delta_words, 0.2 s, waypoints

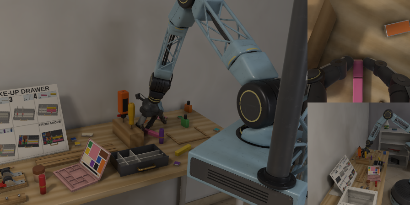R -19 756 1621, -21 94 28, 65 -8 76, 16, tips 0 -22 175, 30 116 165, 0 17 177, -30 116 165. Base. Camera 782, 1 36 93, 100 -3 0

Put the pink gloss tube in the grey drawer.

R up 40 close 15t500505498i500493504m500491497r500490507 B500500500
